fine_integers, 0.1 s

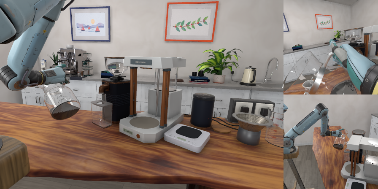R 798 214 229, 82 28 -50, 54 -68 50, 0, tips 55 100 78, 23 46 55, 5 44 53, -12 42 48, -29 47 61. Camera 108 -341 345, 96 18 -22, 19 -98 3
79822,21371,22867,23211,11927,14858,0,5479,10015,7786,2266,4582,5531,516,4439,5305,-1228,4211,4786,-2899,4650,6053

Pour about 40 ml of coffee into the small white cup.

81085,21757,22433,23396,11221,13290,0,5481,10027,7780,2301,4815,5525,514,4650,5309,-1233,4323,4640,-2899,4652,5963
